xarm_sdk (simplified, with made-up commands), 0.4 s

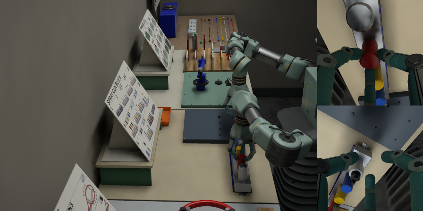R 392 -103 137, 0 0 -100, -100 10 0, 41, tips 0 -29 146, 25 14 147, -25 14 146. L 417 159 91, 0 0 -100, 97 25 0, 26, tips 0 21 146, 18 -11 146, -18 -11 146. Base. Camera 693 1539 1037, 2 -89 -46, -100 0 -5
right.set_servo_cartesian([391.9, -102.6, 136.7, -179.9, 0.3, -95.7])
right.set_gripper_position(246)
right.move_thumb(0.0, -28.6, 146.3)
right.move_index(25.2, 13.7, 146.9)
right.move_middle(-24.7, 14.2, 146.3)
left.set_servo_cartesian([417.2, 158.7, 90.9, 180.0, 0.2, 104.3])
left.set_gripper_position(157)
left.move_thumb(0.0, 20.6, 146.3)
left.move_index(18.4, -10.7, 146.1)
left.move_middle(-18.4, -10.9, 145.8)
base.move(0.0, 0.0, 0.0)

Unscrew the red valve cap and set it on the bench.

right.set_servo_cartesian([391.7, -102.7, 136.8, -179.9, 0.3, -95.7])
right.set_gripper_position(248)
right.move_thumb(0.0, -27.9, 146.3)
right.move_index(24.9, 13.3, 146.8)
right.move_middle(-24.1, 15.0, 146.2)
left.set_servo_cartesian([417.3, 158.3, 92.6, 180.0, 0.1, 170.1])
left.set_gripper_position(69)
left.move_thumb(0.0, 4.9, 139.2)
left.move_index(-0.6, 0.1, 135.6)
left.move_middle(-0.9, 1.6, 135.7)
base.move(-0.2, 0.1, 0.0)
